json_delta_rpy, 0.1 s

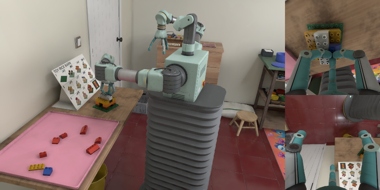R 327 -428 331, 0 0 -100, 35 94 0, 142, tips 0 -82 147, 71 41 147, -71 41 147. L 540 -32 87, 0 0 -100, 32 -95 0, 4, tips 0 9 132, 9 -6 132, -8 -5 132. Base. Camera -251 1230 777, 36 -83 -42, -91 -41 3

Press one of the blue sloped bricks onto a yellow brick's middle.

{"left": {"grip": 0.04, "thumb": {"thumb_x": 0.0, "thumb_y": 1.0, "thumb_z": 0.0}, "index": {"index_x": 1.0, "index_y": -2.0, "index_z": 0.0}, "middle": {"middle_x": -2.0, "middle_y": -1.0, "middle_z": 0.0}}}
